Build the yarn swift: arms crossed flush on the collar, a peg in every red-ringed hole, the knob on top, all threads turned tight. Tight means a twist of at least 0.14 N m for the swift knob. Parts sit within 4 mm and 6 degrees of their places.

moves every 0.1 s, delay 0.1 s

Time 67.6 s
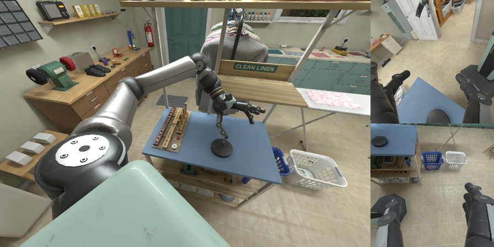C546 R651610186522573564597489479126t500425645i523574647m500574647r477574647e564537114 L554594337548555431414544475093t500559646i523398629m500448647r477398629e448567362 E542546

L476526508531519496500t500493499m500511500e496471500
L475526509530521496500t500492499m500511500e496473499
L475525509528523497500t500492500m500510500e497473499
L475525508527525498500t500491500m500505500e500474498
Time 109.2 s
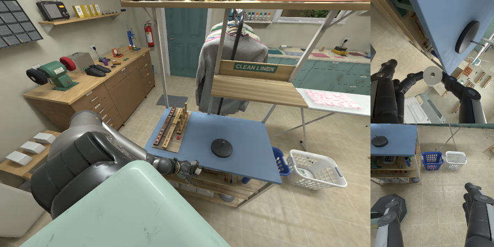C546 R652610186522573564597489479126t500425645i523574647m500574647r477574647e564537114 L523677331575564517550429550030t500525645i523422645m500478646r477422645e408587338 E542546

L545462504511514495500
L545462504514516496500
L547462506517517498500
L550466511521518500500
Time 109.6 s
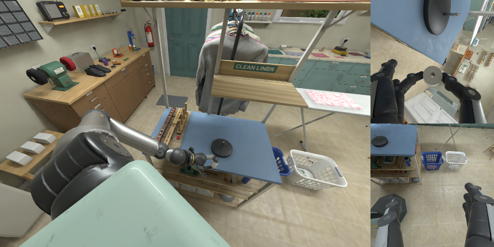C546 R652610186522573564597489479126t500425645i523574647m500574647r477574647e564537114 L544660333582557512553419523030t500525645i523422645m500478646r477422645e414589342 E542546

L550473516525520503500e539507519
L546486527529518508500e545505520
L540499537531514513500
L532509544531510516500
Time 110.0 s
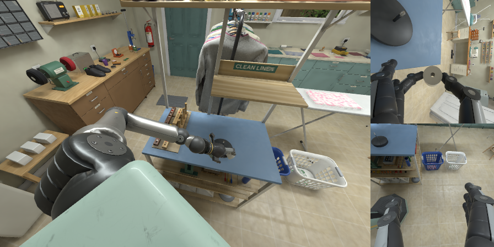C546 R652610186522573564597489479126t500425645i523574647m500574647r477574647e564537114 L565651342580559513560424475030t500525645i523422645m500478646r477422645e430593349 E542546

L524515549531506517500
L515519552530503518500
L509520552529501519500
L503519546526499518500e535498504
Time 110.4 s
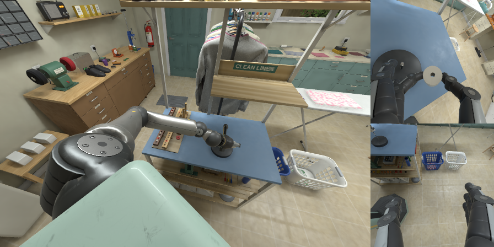C546 R651610186522573564597489479126t500425645i523574647m500574647r477574647e564537114 L575659365565567536572463441030t500525645i523422645m500478646r477422645e449595354 E542546

L498516538522498516500e532491506
L496511528516498512500e527487507
L496507518511498508500e520488505
L496503509e511494502
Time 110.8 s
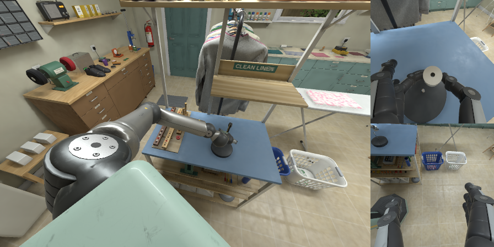C546 R651610186522573564597489479126t500425645i523574647m500574647r477574647e563537114 L575665380549566557577497436030t500525645i523422645m500478646r477422645e463591356 E542546

hold
L497500500500500500500
hold
hold
